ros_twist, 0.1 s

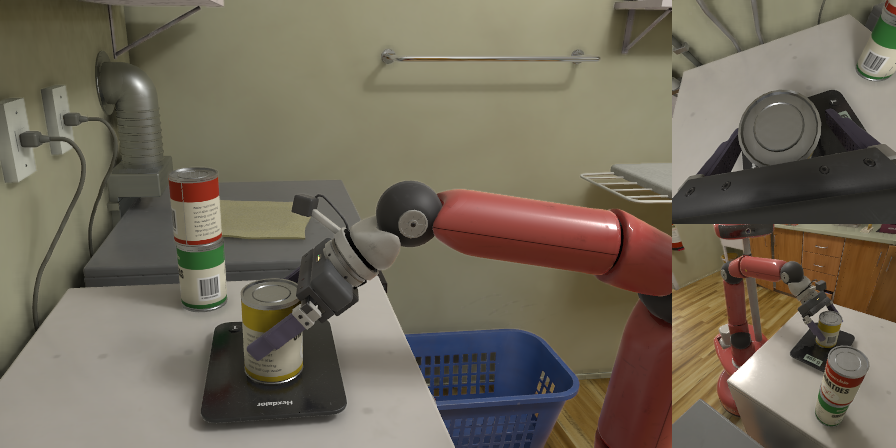R 519 194 936, 73 23 -64, 31 -95 0, 110. Camera 251 751 1284, 29 -90 -34, -95 -31 1

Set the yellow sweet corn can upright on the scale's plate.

twist: {linear: {x: -0.087, y: -0.030, z: 0.056}, angular: {x: 0.00, y: 0.00, z: 0.00}}
gripper: {position: 0.110}
